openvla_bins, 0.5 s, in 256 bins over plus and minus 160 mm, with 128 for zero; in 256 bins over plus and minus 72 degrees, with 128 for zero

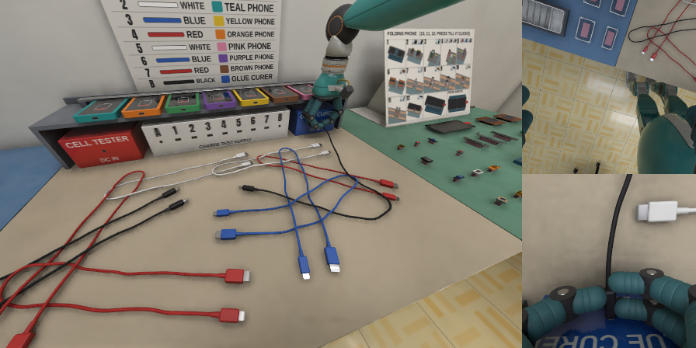R 181 -144 531, 0 78 63, -95 20 -24, 3, tips 0 -11 129, 12 8 130, -12 11 131. L -406 -146 -196, 0 78 63, 85 -33 41, 126, tips 0 75 145, 12 -74 147, -12 -74 147. Base. Head -32 39. Camera 254, 0 -78 -63

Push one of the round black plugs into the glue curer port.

131 130 120 126 128 127 27 128 111 137 128 143 134 128 143 135 128 128 128 128 128 128 255 128 128 128 128 128 128 128 128 128 128 128 128 128 128
